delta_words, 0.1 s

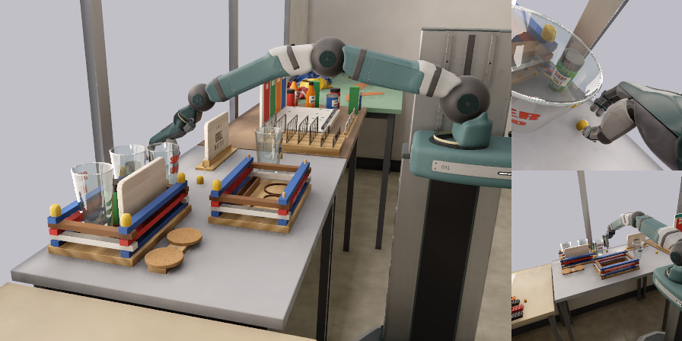R -257 457 1364, 0 100 0, -97 0 23, 31, tips 15 24 124, 24 70 125, 7 70 125. Base. Camera 1312, 0 32 95, 100 -1 0

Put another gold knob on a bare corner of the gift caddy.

R right 0 tipaway 0 open 1t500500500i500500500m500500500 B500500500
